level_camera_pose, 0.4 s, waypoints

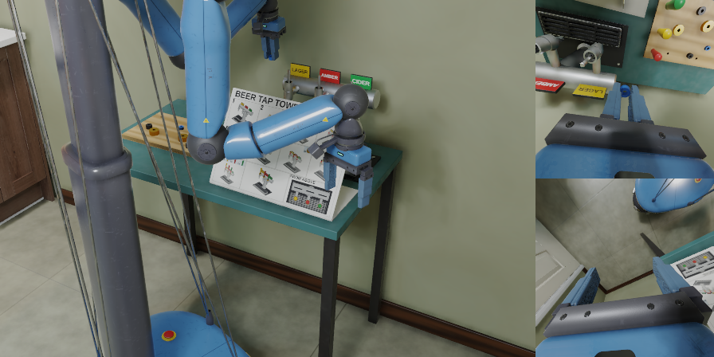R 176 734 1197, 2 100 0, -64 1 76, 94. L 7 636 1872, 8 99 14, -86 0 51, 18. Base. Camera 969, 0 50 86, 100 1 0
R544683549502600500436501576094 L502659718508599514414500551018 B500500500

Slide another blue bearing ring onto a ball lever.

L534659694501600501413500549000
